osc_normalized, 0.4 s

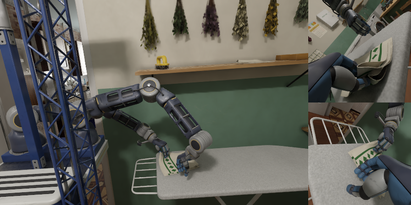R 137 -616 945, -9 3 -100, 89 46 -7, 27, tips 12 20 104, 18 59 105, 3 59 105, -10 60 102. L 342 -540 911, -25 -31 -92, 59 70 -40, 3, tips 12 -29 105, 18 -45 106, 3 -45 105, -10 -42 103. Camera -562 -507 1470, 97 1 -24, -1 -100 -7

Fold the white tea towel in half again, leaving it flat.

[0.000, 0.000, 0.000, 0.000, 0.000, 0.000, 0.32, 0.000, 0.000, 0.000, 0.000, 0.000, 0.000, 0.000, 0.000, 0.000, 0.000, 0.000, 0.000, 0.030, -0.001, -0.025, -0.082, 0.075, -0.013, 1.00, -0.004, 0.006, 0.002, 0.000, 0.000, 0.000, 0.000, 0.000, 0.000, 0.000, 0.000, 0.000]
